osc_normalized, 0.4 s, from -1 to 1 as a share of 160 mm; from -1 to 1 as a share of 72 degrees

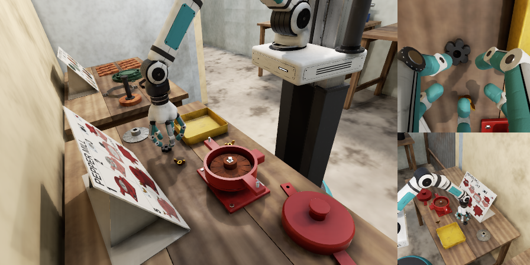R 625 122 65, 0 0 -100, -68 73 0, 56, tips 0 -36 147, 34 -11 147, 21 29 146, -21 29 146, -34 -11 147. Camera 675 816 517, -20 -82 -54, -95 30 -10

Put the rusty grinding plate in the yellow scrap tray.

[-0.246, 0.383, 0.311, 0.001, 0.000, -0.192, 0.29, 0.000, 0.000, 0.000, 0.000, 0.000, 0.000, 0.000, 0.000, 0.000, 0.000, 0.000, 0.000, 0.000, 0.000, 0.000]
